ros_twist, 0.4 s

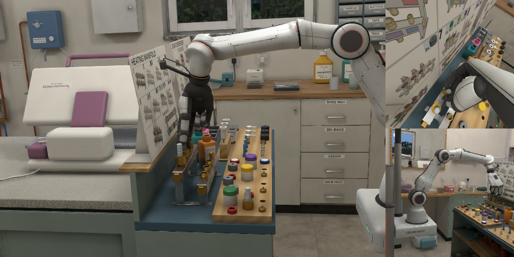R 733 -24 1041, 15 37 -92, 16 -92 -35, 23, tips 21 44 177, 34 88 178, 9 89 177, -14 58 91, -30 56 83. Base. Camera 450 1349 1435, 17 -95 -25, -98 -17 -5

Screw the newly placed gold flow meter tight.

twist: {linear: {x: 0.002, y: -0.002, z: 0.000}, angular: {x: 0.00, y: -0.01, z: 1.20}}
gripper: {position: 0.023}
thumb: {thumb_x: 0.000, thumb_y: 0.000, thumb_z: 0.000}
index: {index_x: 0.000, index_y: 0.000, index_z: 0.000}
middle: {middle_x: 0.000, middle_y: 0.000, middle_z: 0.000}
ring: {ring_x: 0.000, ring_y: 0.000, ring_z: 0.003}
little: {little_x: 0.000, little_y: 0.000, little_z: 0.000}
cmd_vel: {linear: {x: 0.000, y: 0.000}, angular: {z: 0.000}}
